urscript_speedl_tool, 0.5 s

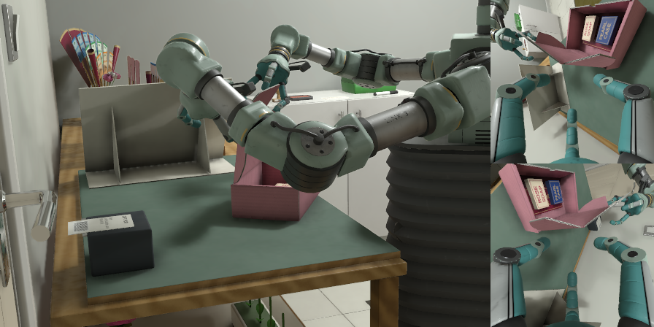R 35 200 1572, -31 57 -76, -72 -67 -21, 76, tips 0 -46 147, 40 23 147, -39 23 147. L -64 201 1263, 19 57 80, 47 66 -58, 76, tips 0 46 147, 40 -23 146, -40 -23 146. Base. Camera 439, -1 23 97, 100 4 0

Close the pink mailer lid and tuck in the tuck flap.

speedl(in_tool([0.025, -0.012, 0.045, 0.10, -0.22, 0.24]), a=5) # right
rq_move(118) # right
set_thumb([0.000, 0.000, 0.000]) # right
set_index([0.000, 0.000, 0.000]) # right
set_middle([0.000, 0.000, 0.000]) # right
speedl(in_tool([0.025, 0.016, 0.045, -0.10, -0.21, -0.28]), a=5) # left
rq_move(118) # left
set_thumb([0.000, 0.000, 0.000]) # left
set_index([0.000, 0.000, 0.000]) # left
set_middle([0.000, 0.000, 0.000]) # left
set_base([0.000, 0.000, 0.000])
